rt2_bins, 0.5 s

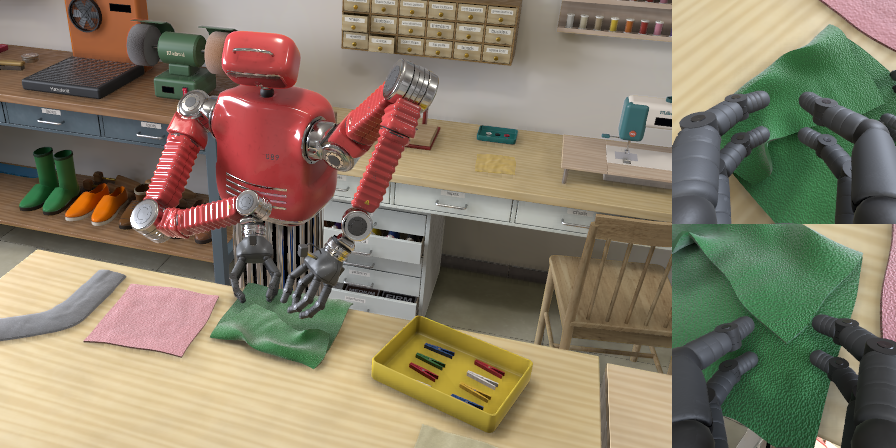R 404 202 29, 61 43 -67, 57 -82 0, 49, tips 18 -33 146, 18 32 147, -18 32 147, -18 -34 146. L 462 354 91, 54 -37 -76, -57 -82 0, 24, tips 18 20 147, 18 -20 147, -18 -21 146, -18 22 146. Camera 1613 1100 1074, -76 -43 -49, -50 87 2

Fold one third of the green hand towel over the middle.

0 128 128 128 128 128 128 155 128 128 128 128 128 128 128 128 128 128 128 128 137 98 132 129 128 56 248 128 121 125 128 139 124 128 137 124 128 119 124
